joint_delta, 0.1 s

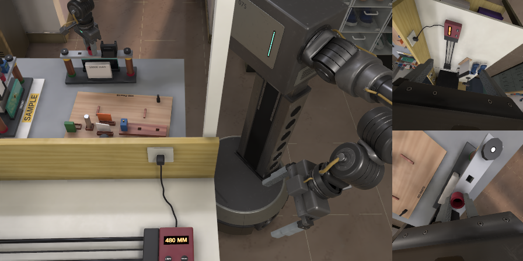R joints 103 67 -124 92 -67 4 -76, 456 -551 160, 1 0 -100, 17 -99 0, 29. L joints 150 74 -125 108 -71 22 95, 498 454 469, 47 -33 -82, 57 82 0, 110. Torso joints 827. Base. Camera 867 605 1226, -38 -44 -81, -79 61 4

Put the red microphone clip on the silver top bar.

R486500509495504498497490 L499498500498500501501500 T498 B500500500
